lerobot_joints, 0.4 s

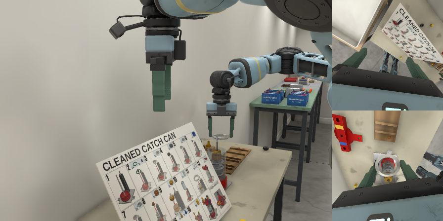R joints 110 40 -110 97 -78 75 123, 469 -201 178, -3 7 -100, -94 -34 0, 67. L joints -20 129 43 98 -55 93 -124, 402 356 411, 0 0 -100, 40 -92 0, 110. Torso joints 516. Base. Camera 111 859 515, 48 -85 -21, -87 -49 -2
{"right_j1.pos": 110.3, "right_j2.pos": 39.6, "right_j3.pos": -109.7, "right_j4.pos": 96.6, "right_j5.pos": -77.6, "right_j6.pos": 75.2, "right_j7.pos": 123.3, "right_grip.pos": 61, "left_j1.pos": -19.8, "left_j2.pos": 128.9, "left_j3.pos": 42.8, "left_j4.pos": 98.1, "left_j5.pos": -55.4, "left_j6.pos": 92.7, "left_j7.pos": -124.5, "left_grip.pos": 100, "t1.pos": 516.0, "forward.pos": 0.0, "left.pos": 0.0, "turn_left.pos": 0.0}

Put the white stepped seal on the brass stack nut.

{"right_j1.pos": 114.7, "right_j2.pos": 29.5, "right_j3.pos": -105.5, "right_j4.pos": 96.6, "right_j5.pos": -75.7, "right_j6.pos": 81.6, "right_j7.pos": 118.2, "right_grip.pos": 58, "left_j1.pos": -19.9, "left_j2.pos": 129.0, "left_j3.pos": 42.8, "left_j4.pos": 98.0, "left_j5.pos": -55.4, "left_j6.pos": 92.7, "left_j7.pos": -124.5, "left_grip.pos": 100, "t1.pos": 516.0, "forward.pos": -0.1, "left.pos": 0.0, "turn_left.pos": 0.0}
